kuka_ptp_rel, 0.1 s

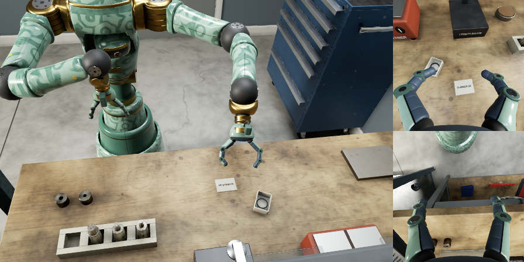R joints 84 18 -69 106 84 -110 -5, 357 6 969, 0 0 -100, 0 100 0, 83, tips 0 -50 96, 0 49 97. L joints 95 57 -86 72 -97 43 -83, 596 319 1008, 76 -14 -63, -18 -98 0, 59, tips 0 35 90, 0 -35 91. Torso joints 340. Camera 987 134 1585, -66 13 -74, 15 99 4

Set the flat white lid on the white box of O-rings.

L: PTP_REL {A1 -0.26, A2 0.76, A3 0.61, A4 1.30, A5 1.72, A6 0.12, A7 -2.53}
L: GRIP(59.9)
